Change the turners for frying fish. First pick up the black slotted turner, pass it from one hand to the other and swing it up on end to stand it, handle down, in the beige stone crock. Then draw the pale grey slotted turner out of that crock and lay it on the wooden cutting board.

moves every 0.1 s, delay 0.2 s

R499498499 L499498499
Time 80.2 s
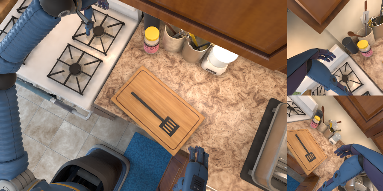C579 R531666221500600500546500589116t515473639i523611642m506611642r489611637e570689117 L451671364500600500454500411116t515527639i523389642m506389642r490388637e345689309

hold
R498499500
R496499501501501502500
R495500502502501503500
R494500502502502504500
R493501503502502505500e500500500
R492501505502503507500
R491501506503503508500
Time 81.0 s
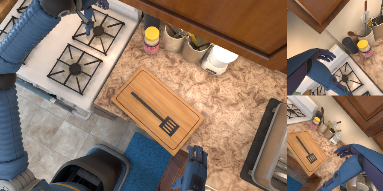C579 R530667222496600502548500588116t515473639i523611642m506611642r489611637e570690117 L451671364500600500454500411116t515527639i523389642m506389642r490388637e345689309

R489501507504503509500e501502500
R488501507504504511500e500501498
R486501507504505513500e500502499 L498498499
R485501508504506514500e501503500
R485501509503506515500e501502500
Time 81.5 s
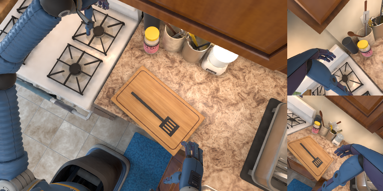C579 R524668226481598508553503585116t515473639i523611642m506611642r489611637e570690115 L451671364500600500454500411116t515527639i523389642m506389642r490388637e345689309

R484500509503507517500e501502499
R482500509504508518500e502505499
R482499510503508520500e501504499
R482497511502509522500e501503499
R482496511502510523500e501503498
